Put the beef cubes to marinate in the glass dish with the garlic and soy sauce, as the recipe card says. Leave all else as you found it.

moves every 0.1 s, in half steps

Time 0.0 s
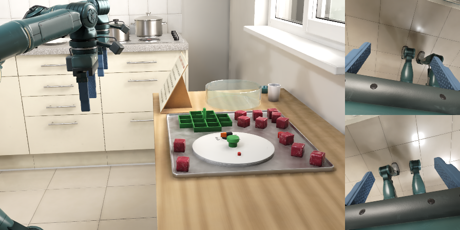C518 R445569496501600500506500400110e407527432 L438570589500600500505500400110e376528628

hold
R500496500 L500496500
R500484500e500484500 L500484500e500484500
R500468500e500468500 L500468500e500468500
R500454500e500456500 L500454500e500456500
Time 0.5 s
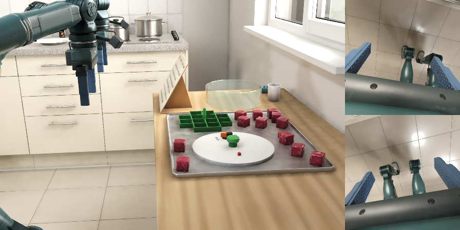C518 R445565496501600500506500400110e407524432 L438565589500600500505500400110e376524628

R500448500e499452503 L500448500e501454497
R500448500e499454503 L500448500e501454497
R500456500e500458500 L500454500e500458500
R500460500e502458499 L500460500e500458500
R500460500e500458500 L500460500e500458500
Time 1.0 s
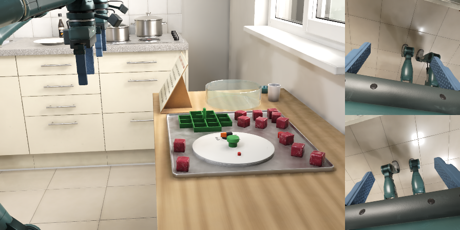C518 R445552496501600500506500400110e407512433 L439553589500600500505500400110e376512628

R500458500e500458500 L500460500e500458500
R500458500e500458500 L500458500e500458500
R500460500e500458500 L500460500e500458500
R500466500e501462497 L500466500e499462503
R500478500e502470496 L500478500e499470503
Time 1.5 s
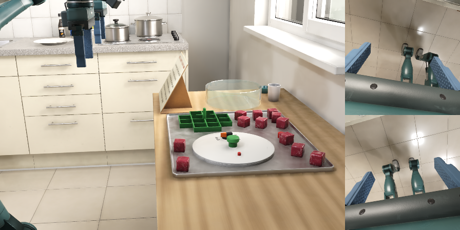C518 R445542496501600500506500400110e407501433 L438543589500600500505500400110e376502628

hold
hold
hold
hold
hold
L500500500 B500501499
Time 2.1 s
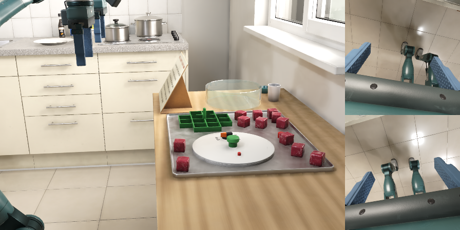C518 R445542496501600500506500400110e407499432 L438542589500600500505500400110e376500628

B502503494
R500500500 B505507487
B508511479
B511515472
B513519465
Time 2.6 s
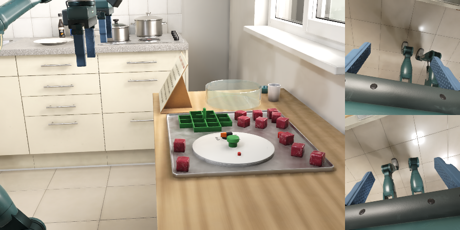C518 R446542494501600500500500400110e405499432 L445542587500600500500500400110e385500629

B516523458
B518525452
B520528447
B522530442
B524533437
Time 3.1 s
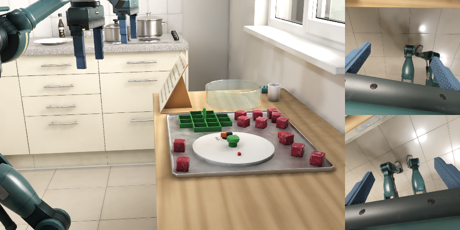C518 R450542487501600500484500401110e399499433 L464542579500600500484500401110e414500631

B526534433
B527536431
B528537429
B528538428
B528538427
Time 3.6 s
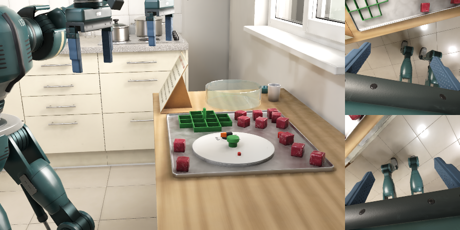C518 R454542476501600499460500408110e391499436 L490542562500600500460500408110e456500623

B528537427
B528537428
B528536430
B527535433
B525533436
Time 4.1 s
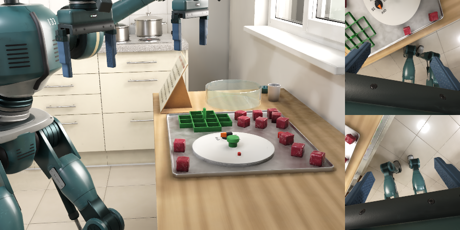C518 R455542463500600499437500422110e383499441 L512542536500600500437500422110e495500605

B523531440
B521529445
B518526451
B516523456
B514520462
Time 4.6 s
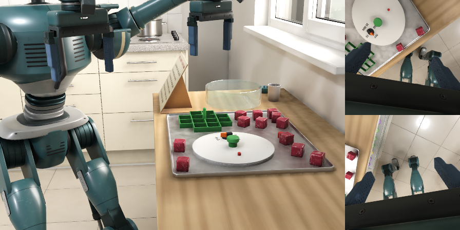C518 R453542453500600499422500438110e379499447 L525543512500600500422500438110e520500585

B512516469
B509513477
B506509484
B503505491
hold
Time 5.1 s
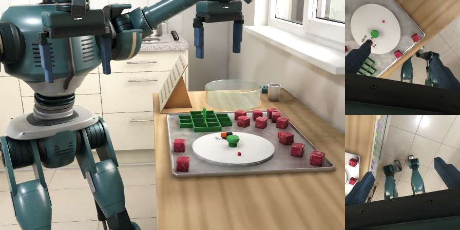C518 R452542449500600499417500444110e378499449 L528543502500600500417500444110e529500576

hold
hold
hold
hold
Le496492500
Le488476503
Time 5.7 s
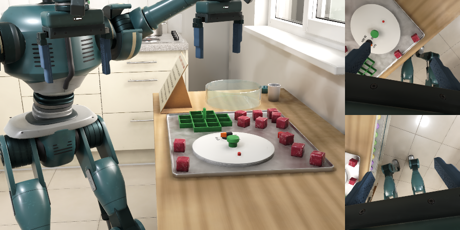C518 R452542449500600499417500444110e377500449 L528542502500600500417500444110e529499576

Le479462504
Le476458504
Le475458502
L499500498e471458500
Le468458499
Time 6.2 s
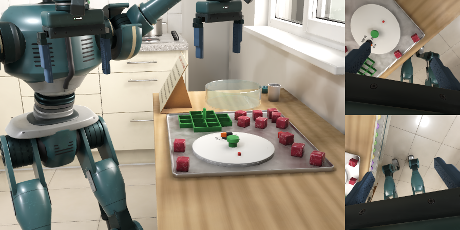C518 R452542449500600499417500444110e378499449 L528543502500600500417500444110e523489577

Le469462496
hold
hold
Le496494500
hold
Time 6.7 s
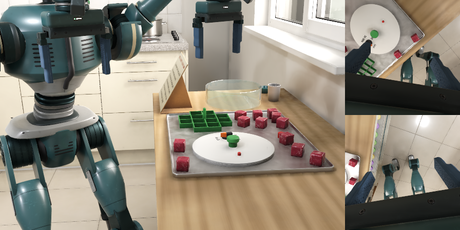C518 R452542449500600499417500444110e378499449 L528543502500600500417500444110e519484576

hold
hold
Le494494499
Le486486497
hold
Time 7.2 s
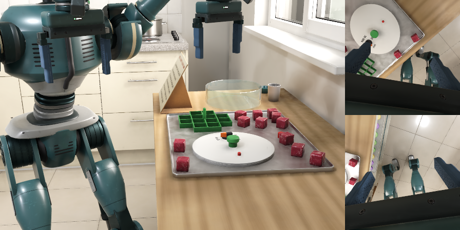C518 R452542449500600499417500444110e377499449 L528543502500600500417500444110e517482576

hold
hold
L512510511500498500460e513514513
L524522523500496500460e528530525
L542540542500492500460e544554543
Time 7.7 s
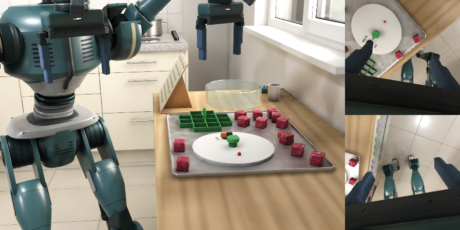C518 R452542449500600499417500444110e377499449 L530545504500600500418500443100e519484578

L557554556500488500460e553574556
L566564565500486500460e553588563
L568566565500486500460e543592563
L568566565500486500468e534592559
L570564567500486500500e524590556
